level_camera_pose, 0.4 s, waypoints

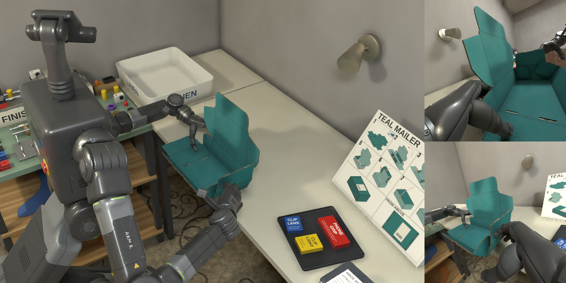R -14 1041 1090, -45 64 63, 67 -23 71, 80, tips 15 -1 124, 21 94 125, 4 95 125, -13 95 122, -28 95 107. L -47 1113 1451, 23 74 -63, -85 47 25, 74, tips 27 -5 123, 21 -94 125, 4 -94 125, -12 -95 122, -28 -95 107. Base. Camera 1894, -1 60 80, 100 2 0
R496760523455564563567477571080t500500500i500500500m500500500r500500500l500500500 L488778613523574437415547525074t500500500i500500500m500500500r500500500l500500500 B500500500

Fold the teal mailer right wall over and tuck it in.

R490760533481578560564463567080r500501499 L488783611524574437416549525091t484516496r500499500
